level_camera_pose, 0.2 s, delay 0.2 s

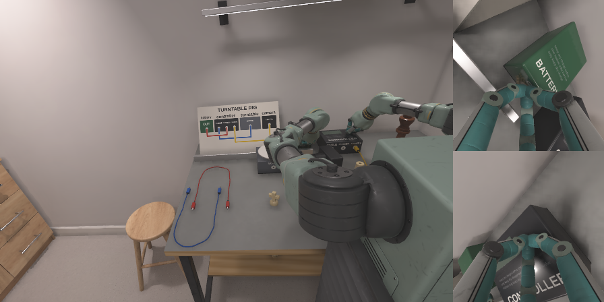R 562 544 997, -12 79 60, 15 61 -78, 0, tips 0 -6 147, 5 2 147, -5 2 146. L 332 568 972, 3 78 62, 3 -62 78, 0, tips 0 2 145, 5 -6 147, -5 -6 148. Base. Camera 629, -5 51 86, 99 10 0
R640636499488579560515561422000t500500500i500500500m500500500 L583642493503578562503438578000t500500500i500500500m500500500 B500500500

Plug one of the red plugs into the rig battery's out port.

R640638499488580559515560422033t500525483i471484475m528484476 L583642498503578563503437578033t500479486i471520475m529521474
